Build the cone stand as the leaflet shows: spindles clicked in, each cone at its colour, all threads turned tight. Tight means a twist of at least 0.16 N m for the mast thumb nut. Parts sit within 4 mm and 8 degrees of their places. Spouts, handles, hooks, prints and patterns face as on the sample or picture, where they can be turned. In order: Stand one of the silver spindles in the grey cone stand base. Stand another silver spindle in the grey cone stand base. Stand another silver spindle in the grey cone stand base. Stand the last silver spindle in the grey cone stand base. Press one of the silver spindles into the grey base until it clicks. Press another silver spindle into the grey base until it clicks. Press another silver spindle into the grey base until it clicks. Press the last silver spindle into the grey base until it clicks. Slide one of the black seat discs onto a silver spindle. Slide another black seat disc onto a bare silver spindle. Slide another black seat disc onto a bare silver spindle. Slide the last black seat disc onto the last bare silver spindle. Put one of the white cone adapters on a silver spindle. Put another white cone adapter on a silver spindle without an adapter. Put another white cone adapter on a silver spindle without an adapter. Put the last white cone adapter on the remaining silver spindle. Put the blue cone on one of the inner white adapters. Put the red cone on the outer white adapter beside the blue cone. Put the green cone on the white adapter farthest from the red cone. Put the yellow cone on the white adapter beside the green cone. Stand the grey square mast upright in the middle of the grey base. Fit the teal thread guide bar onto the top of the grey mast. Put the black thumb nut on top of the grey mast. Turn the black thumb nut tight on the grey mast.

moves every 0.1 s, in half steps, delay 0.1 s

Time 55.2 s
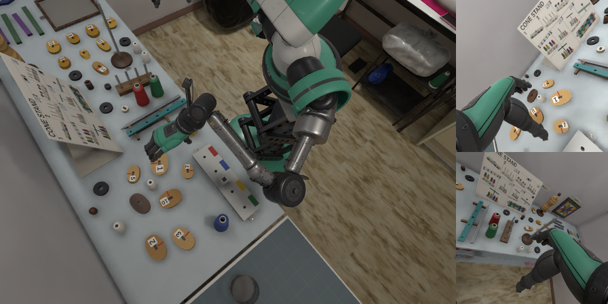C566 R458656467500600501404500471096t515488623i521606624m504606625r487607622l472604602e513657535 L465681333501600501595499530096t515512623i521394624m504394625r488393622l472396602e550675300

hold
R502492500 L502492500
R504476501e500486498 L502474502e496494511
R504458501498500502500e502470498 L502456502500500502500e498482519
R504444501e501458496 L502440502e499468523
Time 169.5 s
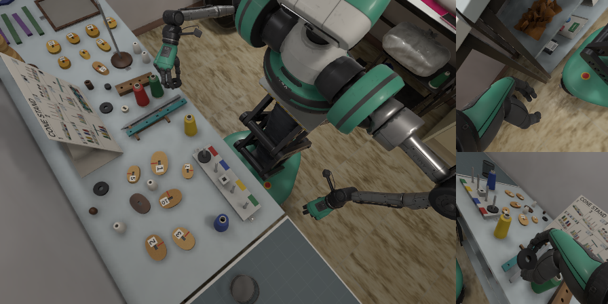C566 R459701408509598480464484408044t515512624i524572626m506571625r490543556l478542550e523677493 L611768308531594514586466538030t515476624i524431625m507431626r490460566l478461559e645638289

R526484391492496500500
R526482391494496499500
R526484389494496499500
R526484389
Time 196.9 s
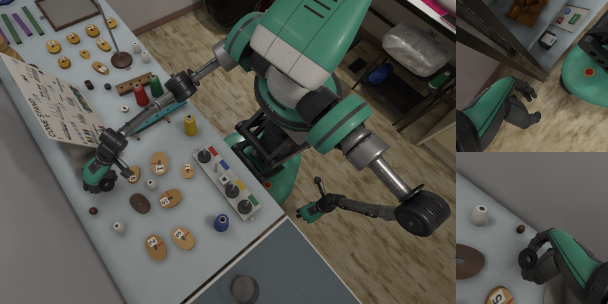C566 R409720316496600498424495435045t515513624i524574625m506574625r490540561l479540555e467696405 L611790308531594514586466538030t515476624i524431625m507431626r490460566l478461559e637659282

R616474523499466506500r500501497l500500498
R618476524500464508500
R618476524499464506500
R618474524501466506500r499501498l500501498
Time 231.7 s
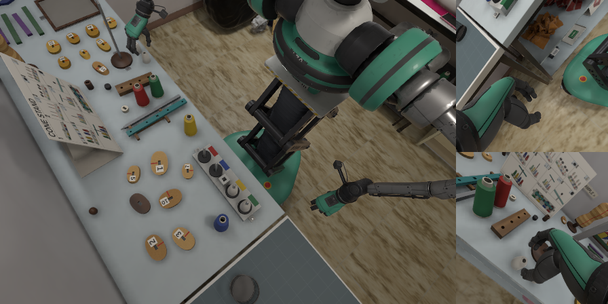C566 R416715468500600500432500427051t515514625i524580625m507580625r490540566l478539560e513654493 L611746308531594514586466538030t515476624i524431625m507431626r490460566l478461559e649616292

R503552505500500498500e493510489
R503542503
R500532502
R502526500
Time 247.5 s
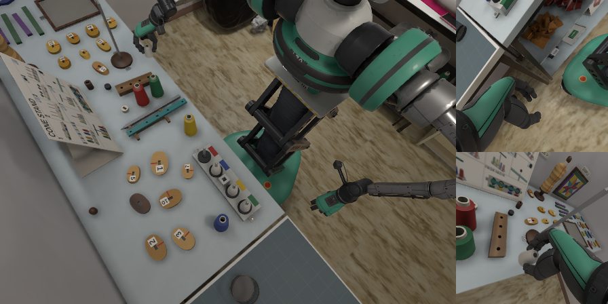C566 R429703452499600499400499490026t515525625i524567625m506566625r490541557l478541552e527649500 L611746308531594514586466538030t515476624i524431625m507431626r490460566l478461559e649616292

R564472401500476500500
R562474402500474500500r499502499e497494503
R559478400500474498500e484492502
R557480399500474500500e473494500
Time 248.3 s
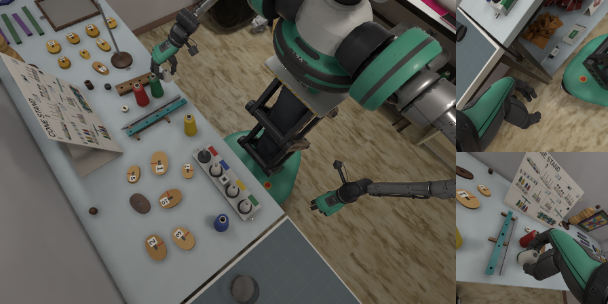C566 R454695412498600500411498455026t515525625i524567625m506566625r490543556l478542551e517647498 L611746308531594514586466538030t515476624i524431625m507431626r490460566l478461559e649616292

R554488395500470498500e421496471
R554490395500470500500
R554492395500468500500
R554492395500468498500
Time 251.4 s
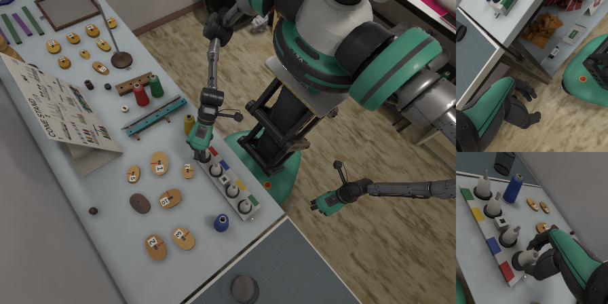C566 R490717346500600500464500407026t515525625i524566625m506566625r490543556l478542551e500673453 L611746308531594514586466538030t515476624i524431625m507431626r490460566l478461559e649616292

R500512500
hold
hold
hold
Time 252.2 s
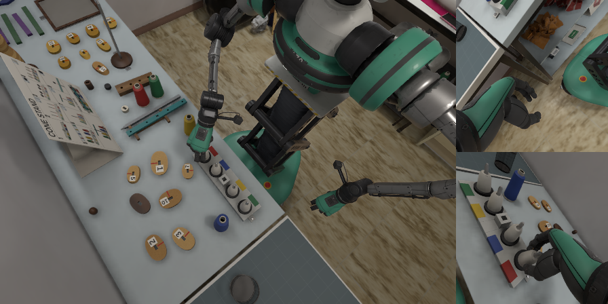C566 R490719346500600500464500407029t514523625i524567626m507567626r490543556l478542551e501673453 L611746308531594514586466538030t515476624i524431625m507431626r490460566l478461559e649616292

R500474500t500499500i500503500m500503500
R500448498500498500500t500498500i500503500m500503500
R502424491500496500500t500493500i500508500m500509500r500498504l500499503
R505414478500492500500t501488500i500513500m500513500r500499503
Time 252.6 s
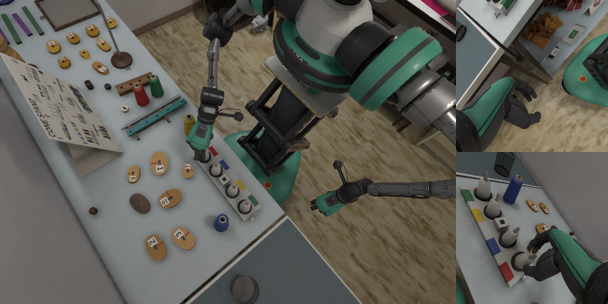C566 R490710345500600500465500406035t514521625i524571626m507571626r490543556l478541551e498672452 L611746308531594514586466538030t515476624i524431625m507431626r490460566l478461559e649616292

R515426447500488500500t501488500i500514500m500514500r500498507l501498506
R522448417500482500500i500509500m499509500r500500504l501499503
R528470397500480500500r500500504
R531480392500482500500r500500502l500500502
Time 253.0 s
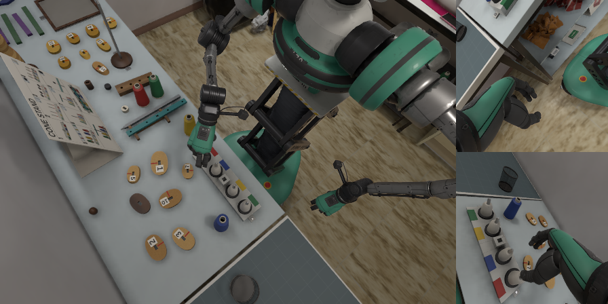C566 R494698331500600500475500403060t515509625i524584626m506585626r490542562l479540556e495672436 L611746308531594514586466538030t515476624i524431625m507431626r490460566l478461559e649616292

R531484392500482500500r500500502
R531484392500482500500r500500502
R528486391498482500500l500500502
R528488391498482500500r500499501
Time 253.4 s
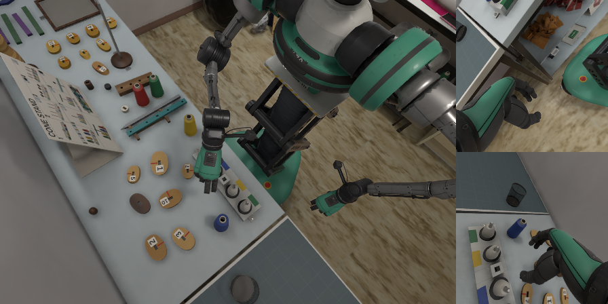C566 R500695309500600501487501401061t515508625i524585626m506585626r490542565l478539558e497668414 L611746308531594514586466538030t515476624i524431625m507431626r490460566l478461559e649616292

R529488395498482498500r500499501l501500501
R528490399498482498500e509450412
R524498415498486500500e496442427
R517508430498490500500e493444442
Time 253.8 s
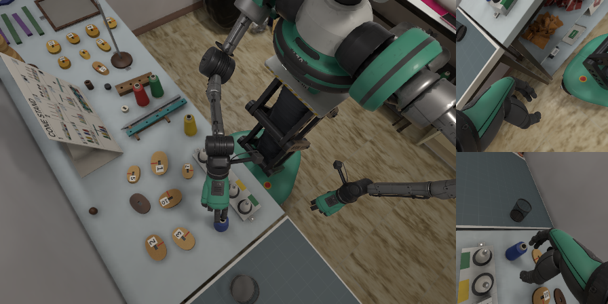C566 R506693289500600501500501400061t515509625i524585626m506585626r490541566l479539559e499658396 L611746308531594514586466538030t515476624i524431625m507431626r490460566l478461559e649616292

R511516457498492500500e496462464
R505518476e498478482
R500516492498498500500e495490495
Re494492499
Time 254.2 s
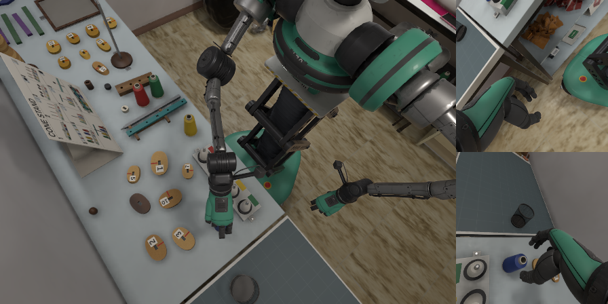C566 R508696282500600500504500400061t515509625i524585626m506585626r490541566l479539559e498652390 L611746308531594514586466538030t515476624i524431625m507431626r490460566l478461559e649616292

R498504500
hold
hold
hold
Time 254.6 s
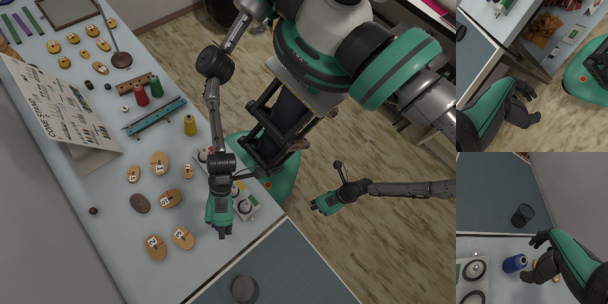C566 R508697282500600500504500400061t515509625i524585626m506585626r490541566l479539559e498652390 L611746308531594514586466538030t515476624i524431625m507431626r490460566l478461559e649616292

R498526500e493498504
R498550502498500500500e489494505
R497558503498500500500e489494505
R498546500e492492500
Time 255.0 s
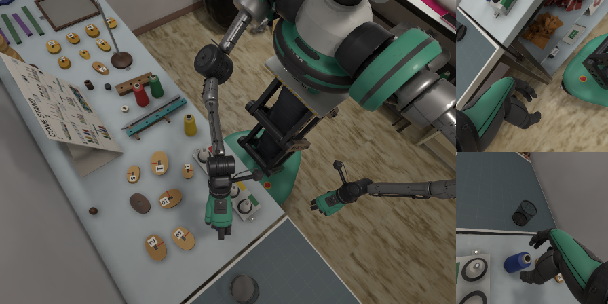C566 R507704282499600499504499400061t515509625i524585626m506585626r490541566l479539559e496651391 L611746308531594514586466538030t515476624i524431625m507431626r490460566l478461559e649616292

R500538502e498494498
R500526502e500496498
R500512500e500498500
hold
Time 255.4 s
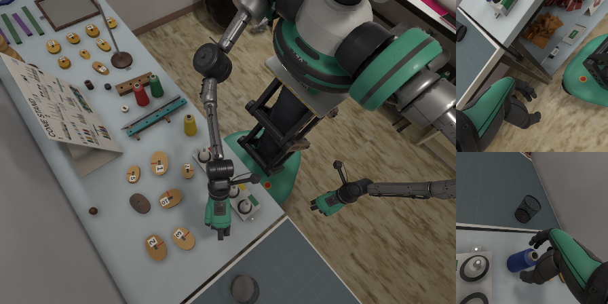C566 R507711283500600499504499400061t515509625i524585626m506585626r490541566l479539559e496650390 L611746308531594514586466538030t515476624i524431625m507431626r490460566l478461559e649616292

hold
hold
hold
Rt500503500i500496500m500495500
hold
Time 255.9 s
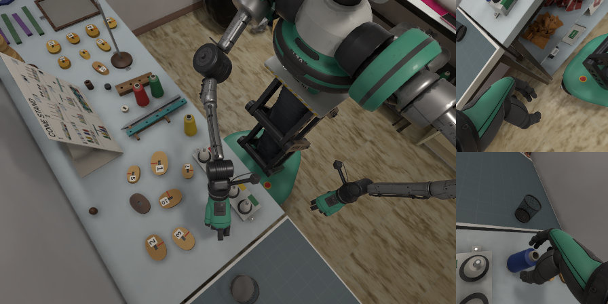C566 R507710283500600499504499400060t515509625i524584626m506584626r490541566l479539559e496650390 L611746308531594514586466538030t515476624i524431625m507431626r490460566l478461559e649616292

Rt500504500i500496500m500495500
Rt500503500i500495500m500494500
Rt500504500i500495500m500494500
Ri500495500m500494500
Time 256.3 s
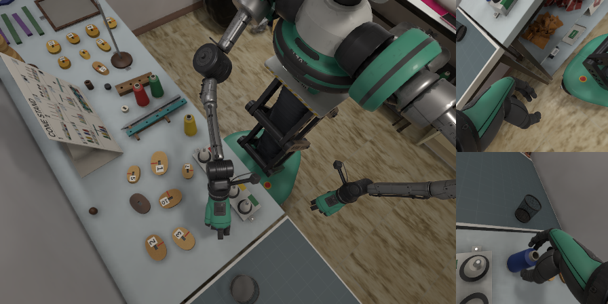C566 R507710283500600499504499400049t515513625i524578626m506576626r490541566l479539559e496650390 L611746308531594514586466538030t515476624i524431625m507431626r490460566l478461559e649616292

Rt500504500i500494500m500494500
Rt500504500i500494500m500494500
Rt500505500i500494500m500494500
Rt500505500i500494500m500494500
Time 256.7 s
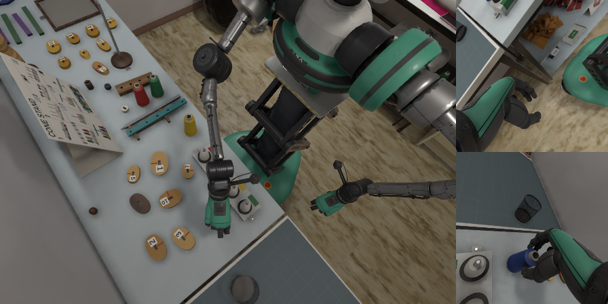C566 R507710283500600499504499400038t515517625i524571626m506570626r490541566l479539559e496650390 L611746308531594514586466538030t515476624i524431625m507431626r490460566l478461559e649616292

Rt500502500i500494500m500497500
Rt500505499i500498499m500498499
Rt500512498i499496499m500495498r500500498l500500499
Rt501519496i499494498m500493497r500500497l500500497
R498486502500502500500t501519496i499492498m500491497e490490502
R497460507500506500500t501520496i499490498m500490497r500500497e477482507
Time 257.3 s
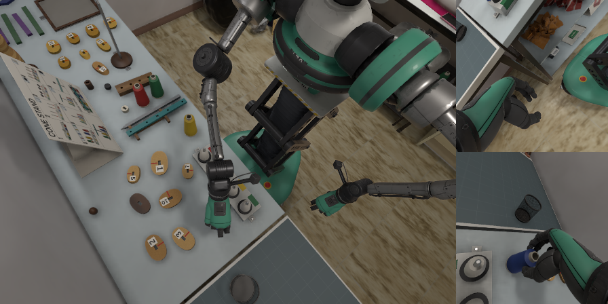C566 R507710283500600499504499400034t515519624i524569626m506568626r490541563l479540557e495650390 L611746308531594514586466538030t515476624i524431625m507431626r490460566l478461559e649616292

R495436524500510500500t501519496m500490496r500500497l501501498e461482525
R495426550500516500500l501501498
R491430578500520500500r500500497l501501498
R489436595502522500500t502519496l500500498
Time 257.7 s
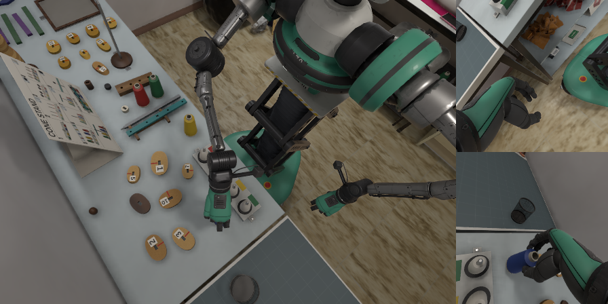C566 R507698289499600499495499400033t515520624i524568626m506567625r490541560l479540555e486648399 L611746308531594514586466538030t515476624i524431625m507431626r490460566l478461559e649616292

R486442602502522500500
R487444604502522500500r500501497l500500498
R487446604502522498500
R488446601503522497500e466486574
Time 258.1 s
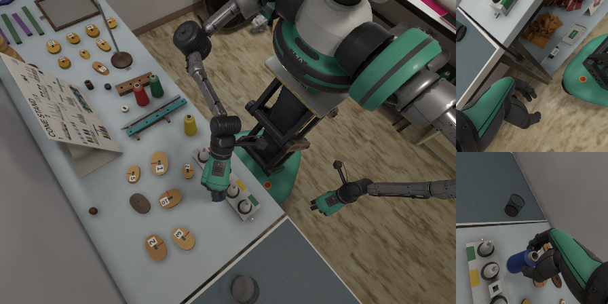C566 R504687310499600498480498402033t516519625i524568626m506567625r490541558l478540553e477648415 L611746308531594514586466538030t515476624i524431625m507431626r490460566l478461559e649616292

R488454593504520499500r500501499l500501499e472482566
R490464580504516499500
R492482561502512500500
R495502542502510500500
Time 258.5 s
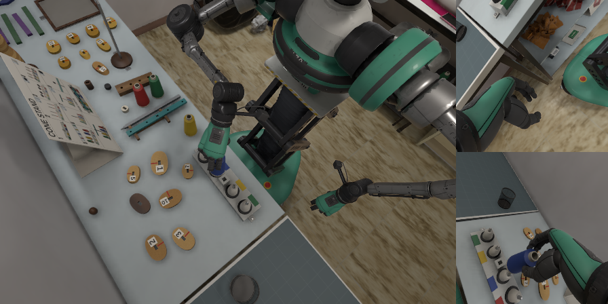C566 R502678327500600499468499405033t516519625i524568626m506567625r490542556l478541551e472645428 L611746308531594514586466538030t515476624i524431625m507431626r490460566l478461559e649616292

R497512523
R498510509
R498504500
hold
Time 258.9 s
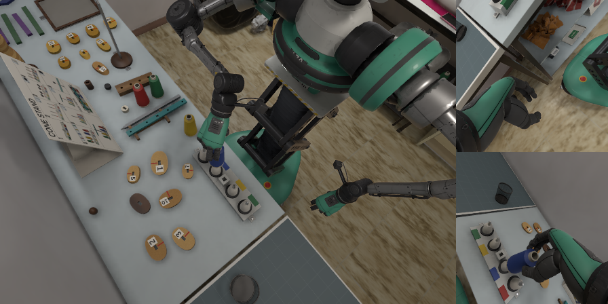C566 R501680331500600500465500406033t516519625i524568626m506567625r490542556l478541551e472646430 L611746308531594514586466538030t515476624i524431625m507431626r490460566l478461559e649616292

hold
hold
R500498500500502500500
hold
hold
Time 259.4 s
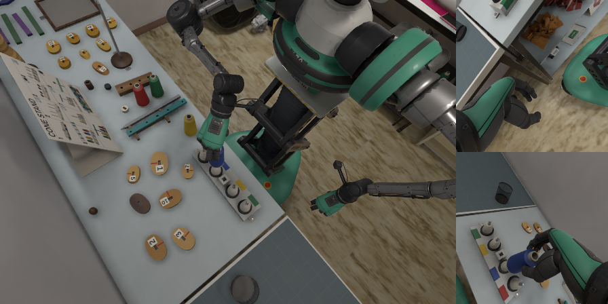C566 R501680331500600500464500407033t516519625i524568626m506567625r490542556l478541551e473646430 L611746308531594514586466538030t515476624i524431625m507431626r490460566l478461559e649616292

R500510500498500498500
R502524500497500497500
R500542500
R500554500
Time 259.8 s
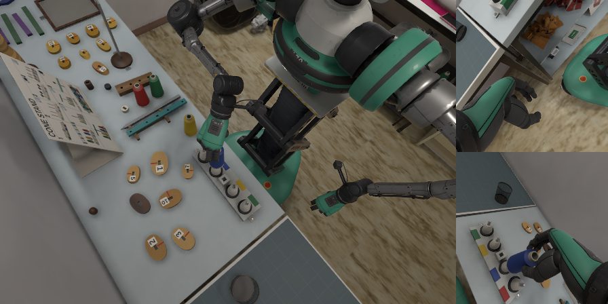C566 R501683331502600499464499407033t516519625i524568626m506567625r490542556l478541551e473648432 L611746308531594514586466538030t515476624i524431625m507431626r490460566l478461559e649616292

R500564500
R502566500
R502556500
R500542500498500500500
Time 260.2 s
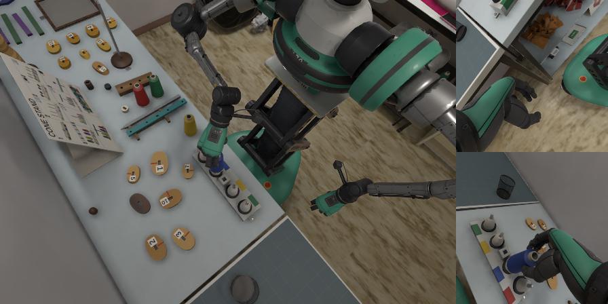C566 R501696331502600499464500407033t516519625i524568626m506567625r490542556l478541551e476653433 L611746308531594514586466538030t515476624i524431625m507431626r490460566l478461559e649616292

R500528500
R500520500
R500510500e498498498
R500502500
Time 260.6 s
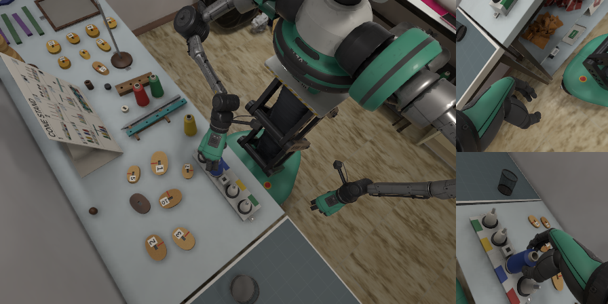C566 R501702331502600498464499407033t516519625i524568626m506567625r490542556l478542551e477654434 L611746308531594514586466538030t515476624i524431625m507431626r490460566l478461559e649616292

hold
hold
hold
Rt501510499i499495499m500495499
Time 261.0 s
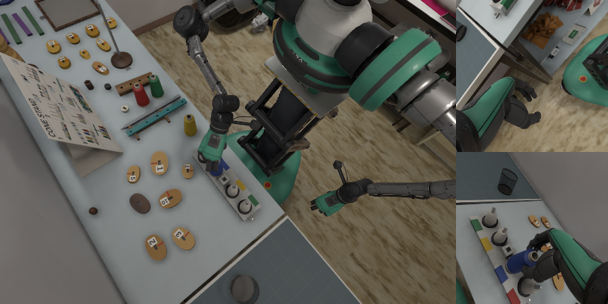C566 R501702331502600498464499407033t516519625i524568626m506567625r490542556l478541551e477654434 L611746308531594514586466538030t515476624i524431625m507431626r490460566l478461559e649616292

R500496500t499500500i500499500m500499500
Rt500499500i500501500m500501500
R500492500t500499500i500502500m500502500
R500472502t500499500i500503500m500503500
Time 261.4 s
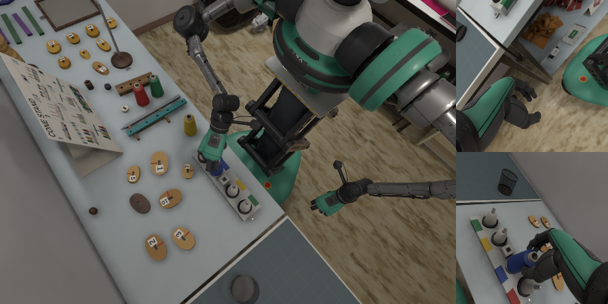C566 R501701331502600498464499407037t515517625i524570626m506569626r490542556l478541551e477654434 L611746308531594514586466538030t515476624i524431625m507431626r490460566l478461559e649616292

R495448505t500498500i500503500m500503500
R475438524500498500500t500493500i500510500m500510500r500499504l500499501
R453444546502496500500t500489499i500514499m500514499l501498505
R431464567502496500500t500492499r500497504l500499504
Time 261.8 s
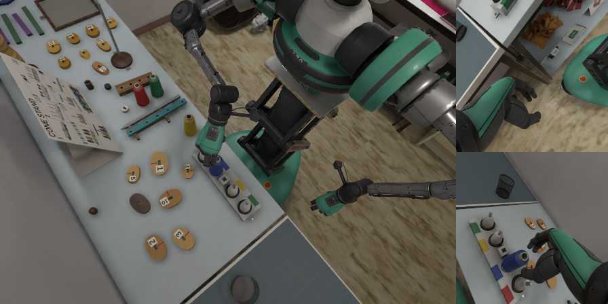C566 R497691335502600498465499406052t515511625i524579626m506578626r490541559l478540553e473649439 L611746308531594514586466538030t515476624i524431625m507431626r490460566l478461559e649616292

R421482578500496500500t500497500i499506500r500499505l500499503e487450597
R419496584500496500500l500500502
R418500582500496500500r500501503
R418506582502496500500i500499500r500500502l501500502
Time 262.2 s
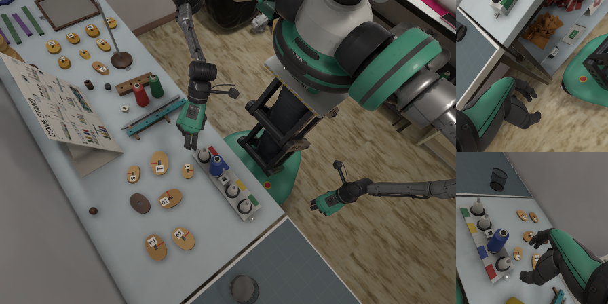C566 R481689351501600498468499405062t515508625i523585626m506585625r490540564l478540557e472639459 L611746308531594514586466538030t515476624i524431625m507431626r490460566l478461559e649616292

R416504581502496500500r500500502
R416504581500496500500l500500502
R416504583500496500500
R418506582500496500500
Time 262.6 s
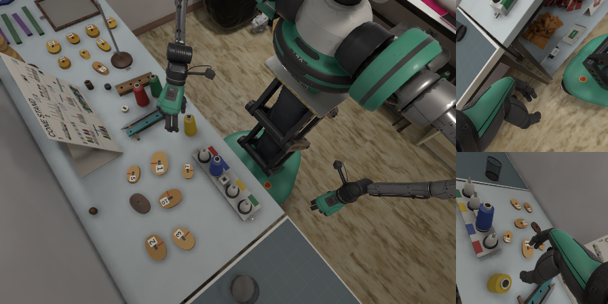C566 R464689367501600499471499404061t515508625i524585626m506585625r490540566l478540559e476629475 L611746308531594514586466538030t515476624i524431625m507431626r490460566l478461559e649616292

R418504582502496500500
R418504580502496500500l501499501
R416504581500496502500
R416506583500494502500
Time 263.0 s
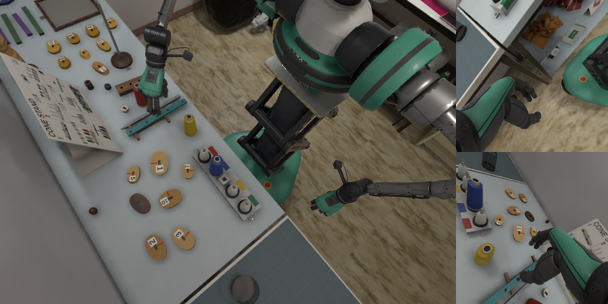C566 R447690384501600499473500404061t515508625i524585626m506585625r490540566l479539560e481621484 L611746308531594514586466538030t515476624i524431625m507431626r490460566l478461559e649616292

R418506582
R420508580500496500500
R423510577500496500500
R435514566500494500500
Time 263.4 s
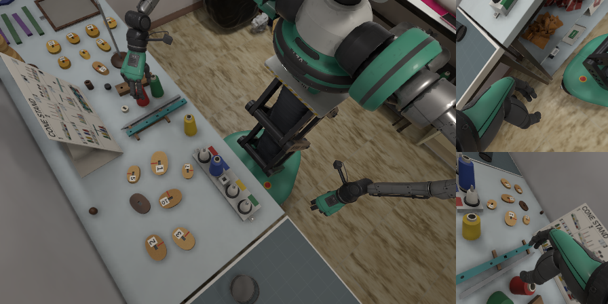C566 R430692400500600500476500403061t515508625i524585626m506585625r490540566l479539560e483618487 L611746308531594514586466538030t515476624i524431625m507431626r490460566l478461559e649616292

R447516553
R465520535
R478520521
R492514508
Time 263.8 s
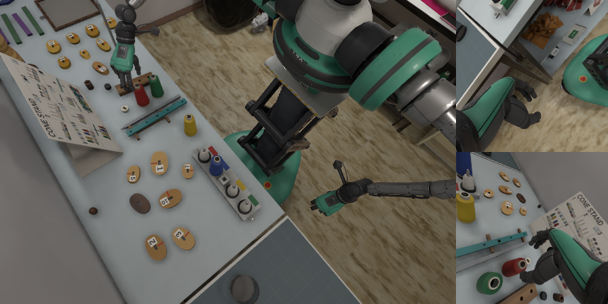C566 R422696408501600500478500403061t515508625i524585626m506585625r490540566l479539560e482620486 L611746308531594514586466538030t515476624i524431625m507431626r490460566l478461559e649616292

R497508503
hold
hold
hold
R501526504500498502500
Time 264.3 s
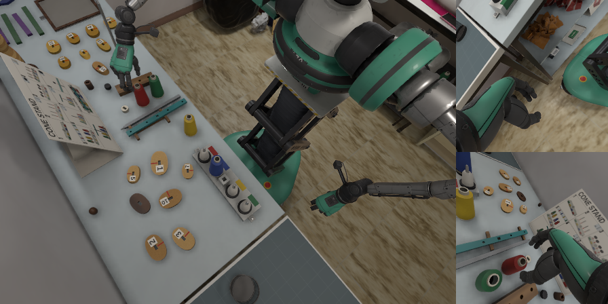C566 R421697409500600500478500403061t515508625i524585626m506585625r490540566l479539560e482620485 L611746308531594514586466538030t515476624i524431625m507431626r490460566l478461559e649616292

R500550508
R502562508500500502500
R501550504
R502538502e494508491
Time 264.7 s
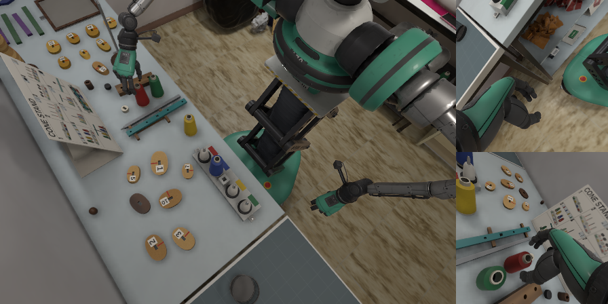C566 R421706410499600500478500402061t515508625i524585626m506585625r490540566l479539560e481624484 L611746308531594514586466538030t515476624i524431625m507431626r490460566l478461559e649616292

R500526500
R498514500
hold
hold
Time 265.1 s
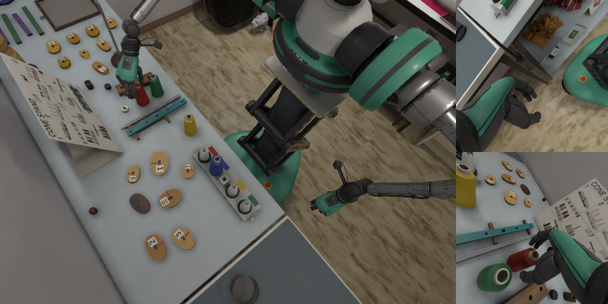C566 R421711410499600500478500402061t515508625i524585626m506585625r490540566l479539560e481625483 L611746308531594514586466538030t515476624i524431625m507431626r490460566l478461559e649616292

hold
Rt500504500i500496500m500495501
hold
Ri500496500m500495500
Rt500504500i500495500m500494500
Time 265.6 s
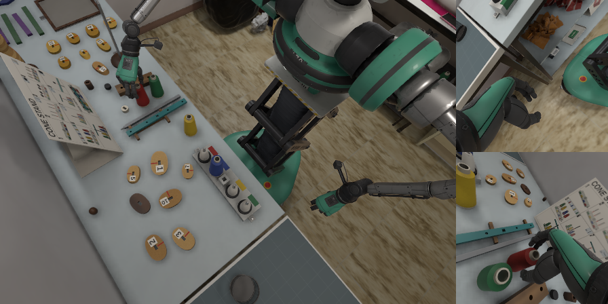C566 R421711410499600500478500402054t515512625i524581626m506580626r490540566l479539560e481625483 L611746308531594514586466538030t515476624i524431625m507431626r490460566l478461559e649616292

Ri500495500m500494500
Rt500504500i500495500m500495500
Rt499504500i500494500m500494500
Rt499504500i500494500m500494500
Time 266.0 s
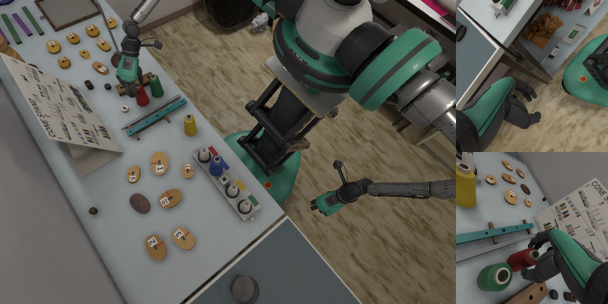C566 R421711410499600500478500402043t515516625i524575626m506573626r490540566l479539560e481625483 L611746308531594514586466538030t515476624i524431625m507431626r490460566l478461559e649616292

Rt500504500i500494500m500494500
Rt500505500i500494500m500494500
Rt500501500i500494500m500494500
Rt500507499i500497499m500497499l500500499
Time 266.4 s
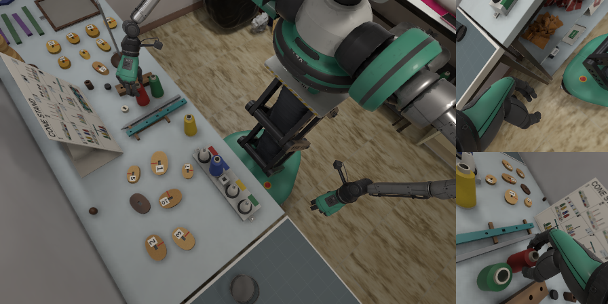C566 R421711410499600500478500402036t515517625i524569626m506567626r490540566l479539560e481625483 L611746308531594514586466538030t515476624i524431625m507431626r490460566l478461559e649616292

Rt501514497i499495498m500496497r500500497l500500498
Rt502521495i499493497m500494496l501500497
R503486497t502519496i499492498r500500497
R508464492t502518496i499489498m500491497r500500497l501501497
